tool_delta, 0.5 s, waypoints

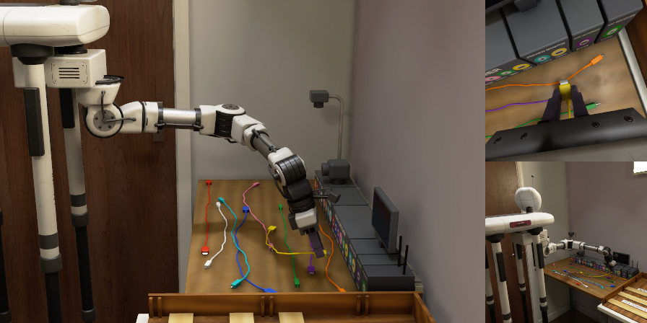R 200 650 1415, 35 94 -3, -9 0 -100, 20. Base. Camera 728, 0 28 96, 100 -1 0

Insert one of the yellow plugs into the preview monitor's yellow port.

R532506543505500487480 B500500500
